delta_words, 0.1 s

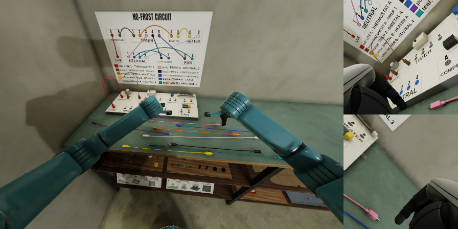R 261 408 411, 20 98 5, 31 -11 95, 14, tips 15 27 124, 15 67 125, 7 44 74. L -148 416 461, -26 95 17, 36 26 -90, 14, tips 15 -27 125, 15 -67 126, 6 -44 74. Base. Camera 525, 0 66 75, 100 0 0

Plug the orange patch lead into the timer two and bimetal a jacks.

R right 24 down 8 tipnear 3 ccw 2 tipright 7 open 1t500500500i500501500m500500500 L right 15 down 7 near 1 tipnear 4 cw 5 tipleft 7 open 1t500501500i500499500m500500500 B500500500
